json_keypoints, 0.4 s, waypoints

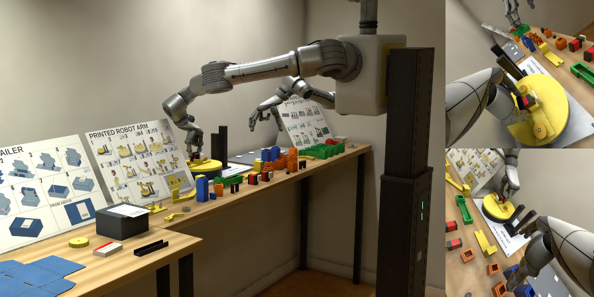R 529 -86 192, 0 0 -100, 89 45 0, 104, tips 9 -10 133, 26 112 135, 6 112 136, -11 43 71. L 711 185 110, 1 1 -100, 1 100 1, 17, tips 15 -27 134, 16 -73 135, 7 -48 68, -11 -46 60. Base. Camera -759 2057 604, 57 -80 -20, -82 -58 0
{"right": {"points": [528.7, -85.9, 311.9, 473.4, -113.9, 192.0, 583.7, -57.9, 191.8], "thumb": [8.7, -10.1, 133.0], "index": [26.0, 112.1, 134.7], "middle": [6.3, 112.4, 135.6], "ring": [-10.6, 43.4, 71.0]}, "left": {"points": [710.5, 184.2, 230.1, 711.4, 203.3, 110.2, 711.1, 166.4, 110.0], "thumb": [14.8, -27.4, 133.7], "index": [16.3, -72.7, 135.0], "middle": [6.8, -48.5, 67.7], "ring": [-10.9, -46.3, 60.4]}, "base": [0.0, 0.0, 0.000]}

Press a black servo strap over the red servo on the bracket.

{"right": {"points": [528.7, -85.9, 311.8, 473.7, -113.8, 191.9, 583.5, -58.0, 191.8], "thumb": [8.6, -10.4, 133.0], "index": [26.1, 112.2, 134.6], "middle": [6.3, 112.6, 135.5], "ring": [-10.6, 43.2, 70.5]}, "left": {"points": [710.4, 184.4, 229.1, 711.4, 207.8, 109.3, 711.0, 162.4, 109.0], "thumb": [13.5, -21.5, 133.9], "index": [16.1, -78.6, 135.4], "middle": [6.8, -49.0, 68.1], "ring": [-10.9, -45.7, 60.4]}}
